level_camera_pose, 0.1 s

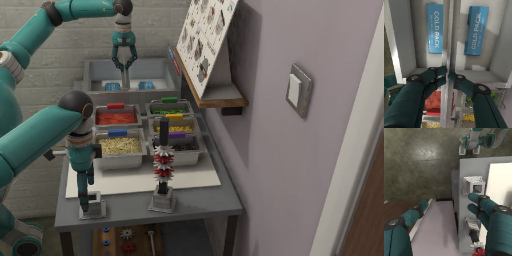R -225 642 751, 0 100 0, -19 0 98, 77, tips 0 -47 146, 12 46 147, -12 46 147. L -235 607 1474, -1 100 4, 98 1 18, 0, tips 0 8 144, 12 -9 146, -12 -9 146. Base. Camera 1631, 3 51 86, 100 -5 0
R444660438500600500481500598077t500500500i500500500m500500500 L441652618499600504598501518000t500500500i500500500m500500500 B500500500

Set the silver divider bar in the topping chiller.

Rt500499500 L446653631498600504598501518001t500472482i500523487m500524487
